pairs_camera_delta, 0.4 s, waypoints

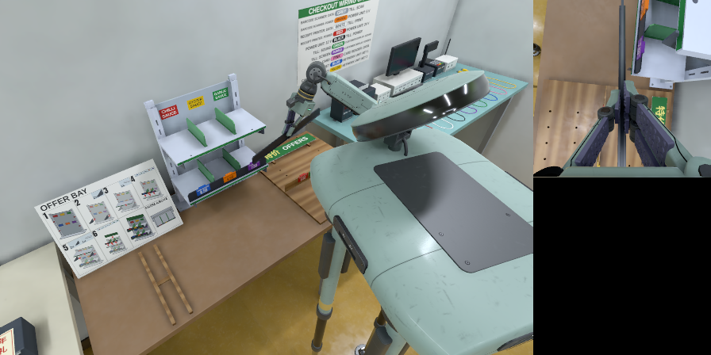R 87 -184 1191, -36 77 53, -66 -61 44, 3. Base. Camera 983, -5 -75 -66

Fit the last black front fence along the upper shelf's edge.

position x=-123 y=+7 z=-85 rotation rx=-17.1 ry=+1.6 rz=+8.6 grip=-3 | base forward=+0 left=+0 turn_left=+0.0
